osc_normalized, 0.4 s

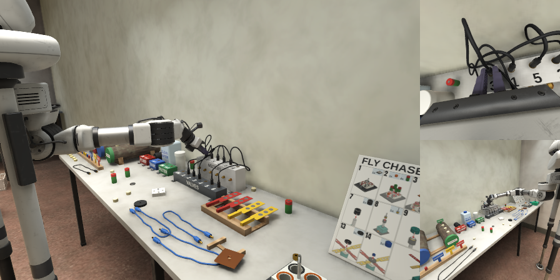R 959 -91 134, 70 -20 -69, -29 -96 -1, 13. Base. Camera -138 -900 504, 80 56 -22, 57 -82 -4

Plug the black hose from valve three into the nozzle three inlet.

[-0.002, 0.005, -0.071, 0.004, 0.028, 0.003, 1.00, 0.000, 0.000, 0.000]
